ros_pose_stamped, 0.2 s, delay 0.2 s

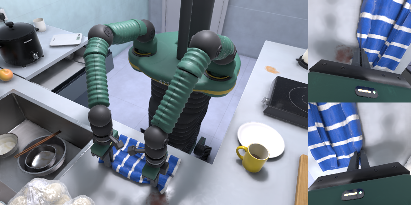R 603 -38 878, 3 0 -100, 100 8 3, 9. L 586 162 878, 3 0 -100, -100 -8 -3, 2. Base. Camera 943 363 1669, -63 -36 -68, -50 87 0
right_pose: {position: {x: 0.6028, y: -0.0384, z: 0.8784}, orientation: {x: 0.680, y: 0.733, z: 0.010, w: 0.012}}
right_gripper: {position: 0.0087}
left_pose: {position: {x: 0.5865, y: 0.1624, z: 0.8777}, orientation: {x: -0.734, y: 0.679, z: -0.011, w: 0.009}}
left_gripper: {position: 0.0021}
base: {forward: 0.0000, left: 0.0000, turn_left: 0.000}

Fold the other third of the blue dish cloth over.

right_pose: {position: {x: 0.5488, y: -0.0426, z: 0.9340}, orientation: {x: 0.675, y: 0.728, z: 0.084, w: 0.083}}
right_gripper: {position: 0.0088}
left_pose: {position: {x: 0.5310, y: 0.1586, z: 0.9332}, orientation: {x: -0.729, y: 0.675, z: -0.081, w: 0.085}}
left_gripper: {position: 0.0027}
base: {forward: 0.0001, left: 0.0000, turn_left: 0.000}
